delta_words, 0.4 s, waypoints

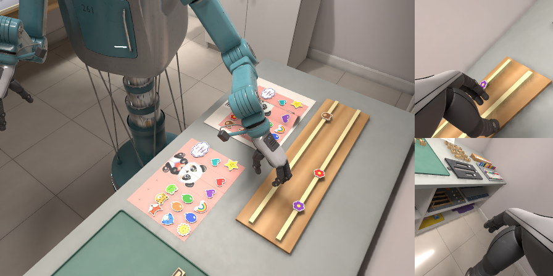R -541 610 666, 0 100 0, -32 0 -95, 96, tips 15 -12 123, 21 106 124, 4 106 125. L 163 708 517, 0 100 0, -77 -1 63, 41, tips 15 -19 124, 21 -75 125, 4 -75 125. Base. Camera 781, 0 73 68, 100 0 0

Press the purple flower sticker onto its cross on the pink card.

R right 0 L right 81 down 20 near 69 tipaway 0 open 1t499500500i500500500m500499500 B500500500
